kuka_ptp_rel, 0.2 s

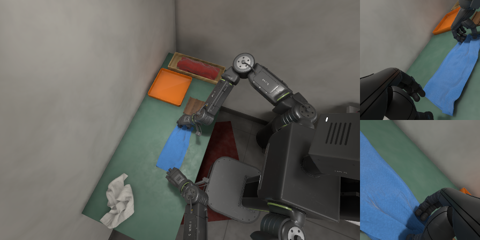R joints 91 39 -121 112 37 -57 93, 499 -136 815, -1 0 -100, 100 8 0, 31, tips 13 16 105, 18 60 105, 4 59 105, -11 54 102, -23 56 92. L joints 105 60 -125 135 33 -47 76, 433 136 907, 13 -6 -99, -90 42 -14, 26, tips 13 -20 104, 17 -59 106, 3 -59 105, -11 -60 102, -23 -61 91. Torso joints 675. Base. Camera 383 213 1783, 15 -36 -92, -93 -36 -1

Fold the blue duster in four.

R: PTP_REL {A1 0.99, A2 0.59, A3 0.29, A4 1.11, A5 0.65, A6 -0.47, A7 -0.53}
R: GRIP(18.6)
R: SET_thumb({thumb_x 1.0, thumb_y 6.0, thumb_z -2.0})
R: SET_index({index_x 0.0, index_y -3.4, index_z -1.0})
R: SET_middle({middle_x 0.0, middle_y -1.7, middle_z -0.5})
R: SET_little({little_x -0.1, little_y -2.0, little_z 0.0})
L: PTP_REL {A1 0.02, A2 0.09, A3 0.00, A4 0.12, A5 -0.06, A6 -0.05, A7 0.01}
L: GRIP(26.3)
